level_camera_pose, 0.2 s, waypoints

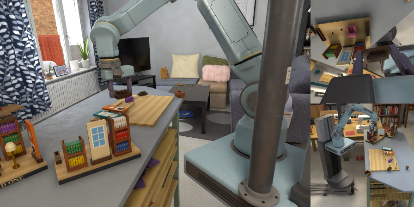R -149 190 687, 0 100 2, 81 -1 59, 56. Camera 393, -1 32 95, 100 4 0
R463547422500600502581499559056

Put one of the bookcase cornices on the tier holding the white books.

R461548409501600502585499553053
